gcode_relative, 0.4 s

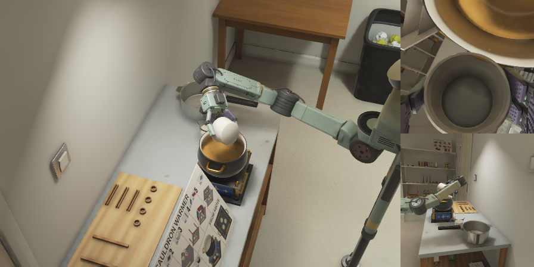R 689 281 278, -68 61 -41, -47 -79 -40, 91. Base. Camera 147 1339 1506, 36 -59 -72, -86 -51 -1

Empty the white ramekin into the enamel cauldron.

G91 G1 X-11.0 Y3.8 Z-4.2 A-6.0 B-15.0 C0.8 S79.9
